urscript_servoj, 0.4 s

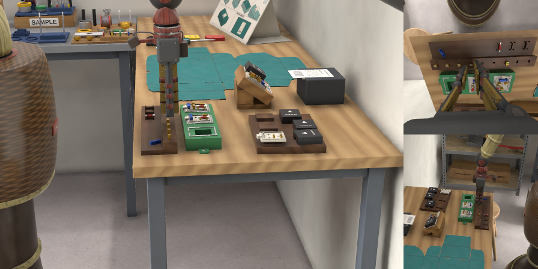R joints 1 12 41 104 0 22 -5, 487 -9 73, 1 0 -100, -8 100 0, 17. Torso joints 226. Base. Camera 569 -1565 603, 0 93 -36, 100 0 -1
servoj([0.0199, 0.2120, 0.7180, 1.8090, -0.0084, 0.3925, -0.0914])
rq_move(222)
set_torso([0.226])
set_base([0.000, 0.000, 0.0000])

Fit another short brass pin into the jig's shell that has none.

servoj([0.0182, 0.2428, 0.7328, 1.7919, -0.0093, 0.3639, -0.0879])
